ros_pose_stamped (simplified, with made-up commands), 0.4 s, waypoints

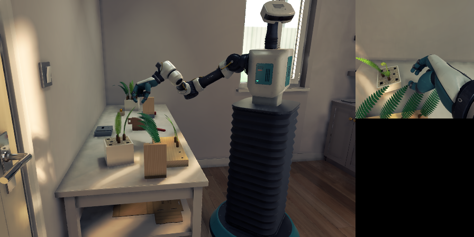R 502 -501 1035, 47 9 -88, 36 -93 10, 25, tips 15 27 124, 24 67 125, 6 67 125, -10 40 66, -22 39 60. Base. Camera 1393 375 1269, -79 -56 -26, -58 81 1
pose: {position: {x: 0.5019, y: -0.5010, z: 1.0347}, orientation: {x: 0.950, y: 0.191, z: 0.246, w: 0.003}}
gripper: {position: 0.0249}
thumb: {thumb_x: 0.0149, thumb_y: 0.0272, thumb_z: 0.1238}
index: {index_x: 0.0239, index_y: 0.0671, index_z: 0.1254}
middle: {middle_x: 0.0060, middle_y: 0.0671, middle_z: 0.1250}
ring: {ring_x: -0.0099, ring_y: 0.0400, ring_z: 0.0660}
little: {little_x: -0.0216, little_y: 0.0387, little_z: 0.0595}
base: {forward: 0.0000, left: 0.0000, turn_left: 0.000}

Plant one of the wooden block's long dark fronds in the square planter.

pose: {position: {x: 0.4187, y: -0.4841, z: 0.9700}, orientation: {x: 0.942, y: -0.009, z: 0.324, w: 0.084}}
gripper: {position: 0.0251}
thumb: {thumb_x: 0.0150, thumb_y: 0.0270, thumb_z: 0.1238}
index: {index_x: 0.0239, index_y: 0.0675, index_z: 0.1254}
ring: {ring_x: -0.0100, ring_y: 0.0400, ring_z: 0.0660}
little: {little_x: -0.0214, little_y: 0.0387, little_z: 0.0596}
base: {forward: 0.0001, left: 0.0000, turn_left: 0.000}
